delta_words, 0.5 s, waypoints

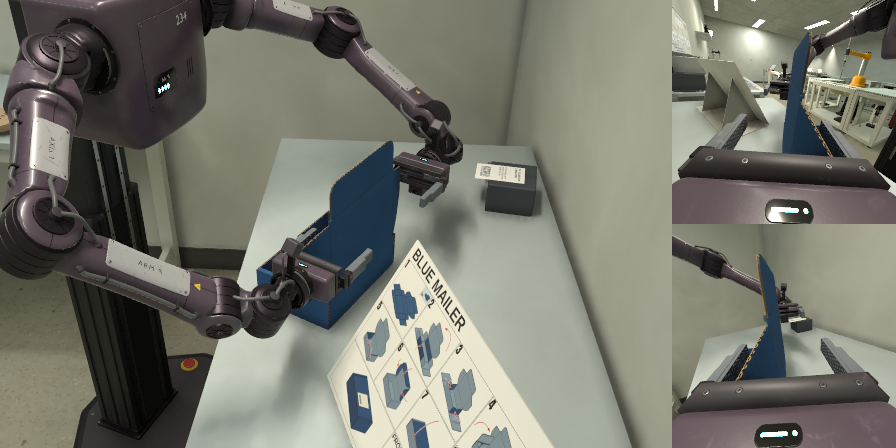R 4 713 1013, 55 0 84, 84 1 -55, 104. L 122 712 1194, -54 0 -84, -84 -1 54, 104. Base. Camera 1702, 0 55 84, 100 0 0

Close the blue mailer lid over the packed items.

R left 2 up 2 away 1 tipaway 0 L left 3 up 1 away 2 tipaway 0 B500500500
